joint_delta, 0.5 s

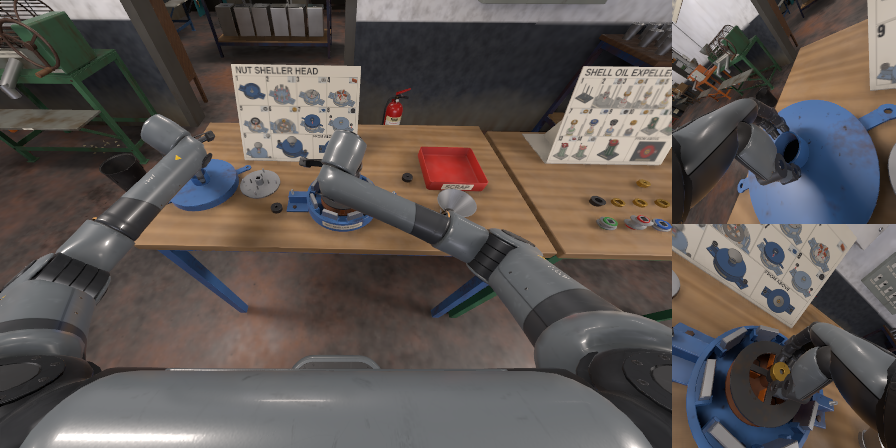R joints 47 27 -54 101 18 -93 75, 603 -21 81, 0 0 -100, 98 -19 0, 27, tips 17 24 124, 25 68 125, 6 66 125, -13 40 67. L joints 34 52 -28 80 26 -74 64, 678 450 60, 1 0 -100, -74 -67 -1, 52, tips 16 -12 124, 27 -81 125, 6 -81 125, -13 -42 57. Torso joints 627. Base. Head 0 54. Camera 124 0 552, 58 0 -81, 0 -100 0

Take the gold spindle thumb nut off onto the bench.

R492528504522525552433481t502526491i499484495m500485493r500500497 L494548527623582480394517t500508500i501492500m500492500r500502509 B500500500 E500500
